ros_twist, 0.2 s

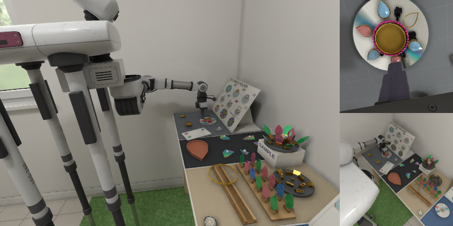R 698 348 44, 1 1 -100, -11 -99 -1, 0. Base. Camera 299 -702 546, 14 91 -38, 98 -19 -9

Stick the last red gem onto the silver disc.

twist: {linear: {x: -0.068, y: -0.058, z: 0.089}, angular: {x: 0.49, y: -0.73, z: 0.22}}
gripper: {position: 0.027}
cmd_vel: {linear: {x: 0.000, y: 0.000}, angular: {z: 0.00}}
